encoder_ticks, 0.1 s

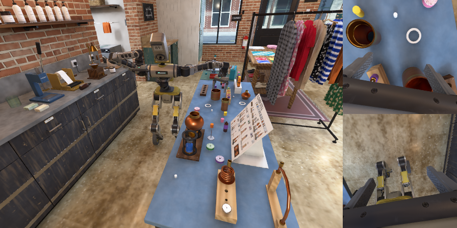R joints 134 41 -95 114 -50 98 -106, 314 -135 281, 0 0 -100, 0 -100 0, 110. L joints 85 124 -72 108 -71 94 -52, 207 538 154, 19 -15 -97, -63 -78 0, 110. Torso joints 299. Base. Camera 1647 361 751, -84 -16 -51, -16 99 -4
3568,2516,968,3344,1476,3166,846,110,3010,3457,1231,3276,1235,3114,1456,110,299,0,0,2048

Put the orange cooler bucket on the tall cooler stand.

3567,2517,967,3343,1475,3166,845,110,3010,3456,1232,3276,1235,3114,1457,110,299,-54,0,2045
